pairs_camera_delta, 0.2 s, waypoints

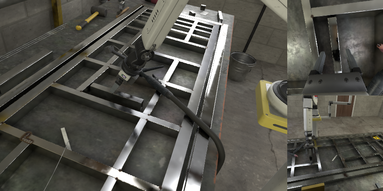R -98 -38 820, -53 56 64, 34 -55 76, 54. Camera 1318, 13 -77 -62

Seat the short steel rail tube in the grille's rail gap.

position x=-9 y=+26 z=+23 rotation rx=+0.4 ry=-0.1 rz=+0.1
